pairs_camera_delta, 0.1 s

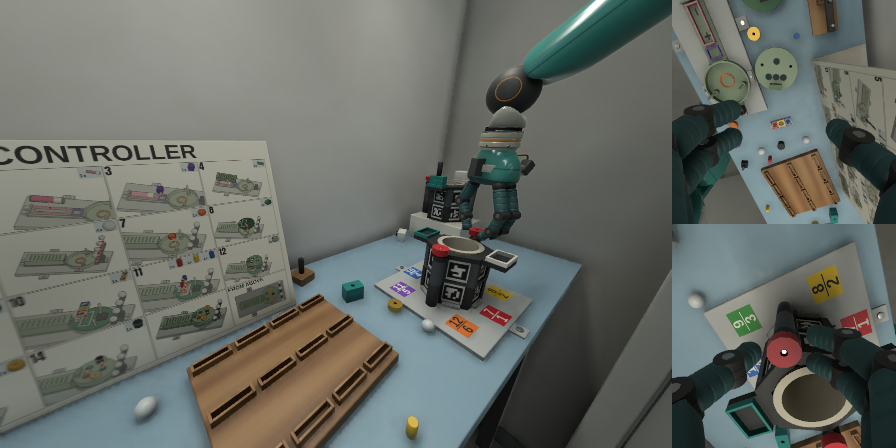R 281 7 444, -2 94 35, 25 34 -91, 33, tips 0 -25 145, 12 24 147, -12 24 147. L -380 -19 43, 0 94 34, -28 -33 90, 62, tips 0 40 145, 12 -39 146, -12 -39 146. Base. Head -46 20. Camera 290, 0 -94 -34

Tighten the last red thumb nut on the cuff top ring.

R: position x=+0 y=+0 z=+0 rotation rx=+0.0 ry=+1.1 rz=+0.4 grip=-1 thumb thumb_x=+0 thumb_y=+1 thumb_z=+0 index index_x=+0 index_y=-1 index_z=+0 middle middle_x=+0 middle_y=-1 middle_z=+0 | L: grip=+1 thumb thumb_x=+0 thumb_y=+1 thumb_z=+0 index index_x=+0 index_y=+0 index_z=+0 middle middle_x=+0 middle_y=+0 middle_z=+0
